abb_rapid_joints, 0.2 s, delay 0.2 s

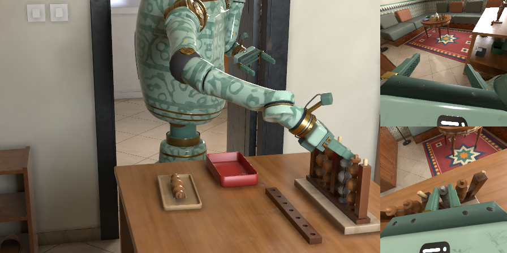R joints 36 71 -35 58 138 -46 129, 561 -609 162, 79 22 -57, 26 -96 0, 22. L joints -17 113 -72 118 39 90 125, 238 429 168, 79 -53 -31, -61 -73 -30, 110. Torso joints 337. Base. Camera 502 -2012 633, -22 93 -29, 97 23 0
T_ROB_R: MoveAbsJ [36.4,70.8,-34.6,58.4,137.9,-46.0,129.2], vmax, fine, tool0;
T_ROB_R: g_MoveTo 21.7;
T_ROB_L: MoveAbsJ [-16.6,112.7,-72.3,117.8,38.9,89.8,125.4], vmax, fine, tool0;
T_ROB_L: g_MoveTo 110.0;
Set_torso [337.2];
Set_base [0.0,0.0,0.0];

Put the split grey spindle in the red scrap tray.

T_ROB_R: MoveAbsJ [39.7,76.7,-35.6,64.5,135.7,-47.9,138.0], vmax, fine, tool0;
T_ROB_R: g_MoveTo 0.0;
